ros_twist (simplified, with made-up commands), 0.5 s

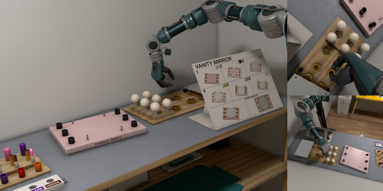R 157 -687 133, -78 -1 -63, 63 1 -78, 16, tips 15 31 125, 24 62 125, 6 62 125, -10 40 66, -21 39 60. Base. Camera 1257 720 677, -52 -79 -32, -82 57 -7

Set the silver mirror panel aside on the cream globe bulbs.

twist: {linear: {x: -0.160, y: -0.001, z: -0.005}, angular: {x: 0.00, y: 0.00, z: -0.01}}
gripper: {position: 0.016}
thumb: {thumb_x: 0.000, thumb_y: 0.000, thumb_z: 0.000}
index: {index_x: 0.000, index_y: 0.000, index_z: 0.000}
middle: {middle_x: 0.000, middle_y: 0.000, middle_z: 0.000}
ring: {ring_x: 0.000, ring_y: 0.000, ring_z: 0.000}
little: {little_x: 0.000, little_y: 0.000, little_z: 0.000}
cmd_vel: {linear: {x: 0.000, y: 0.000}, angular: {z: 0.000}}
